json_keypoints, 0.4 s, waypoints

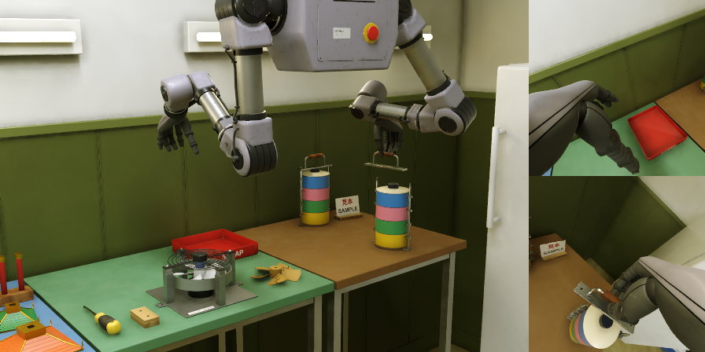R 308 -472 315, -2 4 -100, 25 -97 -4, 10, tips 15 34 124, 21 59 125, 5 59 125, -12 58 121, -30 54 109. L 422 196 380, 4 -34 -94, -100 -3 -3, 96, tips 15 12 123, 26 -105 124, 5 -106 125, -16 -106 122, -40 -102 103. Base. Camera -1239 972 664, 83 -52 -20, -53 -85 -1
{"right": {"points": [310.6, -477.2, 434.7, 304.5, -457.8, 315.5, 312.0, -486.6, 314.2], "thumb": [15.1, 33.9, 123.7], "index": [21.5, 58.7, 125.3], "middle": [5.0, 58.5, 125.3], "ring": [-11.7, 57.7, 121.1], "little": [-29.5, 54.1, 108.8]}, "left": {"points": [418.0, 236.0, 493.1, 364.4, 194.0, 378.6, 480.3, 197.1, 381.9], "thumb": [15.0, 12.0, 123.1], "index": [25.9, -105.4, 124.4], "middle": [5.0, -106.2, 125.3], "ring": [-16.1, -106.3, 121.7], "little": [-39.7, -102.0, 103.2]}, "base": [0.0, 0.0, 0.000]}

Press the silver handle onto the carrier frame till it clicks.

{"right": {"points": [312.4, -477.4, 436.0, 307.5, -463.2, 316.5, 312.5, -482.6, 315.6], "thumb": [18.2, 65.0, 109.7], "index": [19.5, 38.9, 116.3], "middle": [5.0, 47.8, 120.4], "ring": [-11.8, 53.4, 119.3], "little": [-29.7, 54.0, 108.8]}, "left": {"points": [418.7, 235.8, 493.6, 365.5, 193.6, 379.0, 481.4, 196.7, 382.7]}, "base": [-15.7, 7.2, -0.048]}
